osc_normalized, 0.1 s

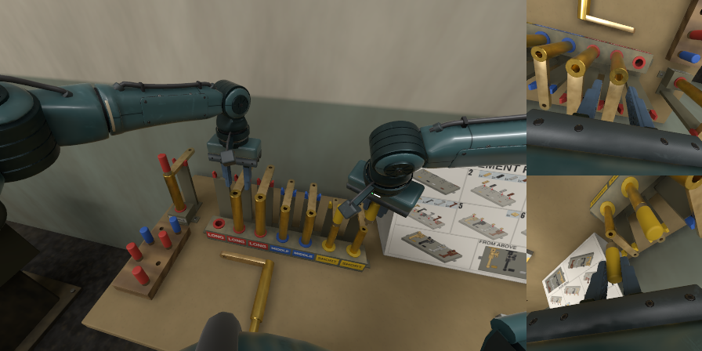R 388 -303 218, 25 -33 -91, 79 61 0, 20. L 525 -17 211, -1 0 -100, 39 92 0, 38. Base. Camera 114 -14 571, 76 -12 -64, -16 -99 0

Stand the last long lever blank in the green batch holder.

[0.000, 0.000, 0.000, 0.000, 0.000, 0.000, 1.00, -0.115, -0.028, 0.013, -0.015, -0.024, 0.000, 0.20, 0.000, 0.000, 0.000]
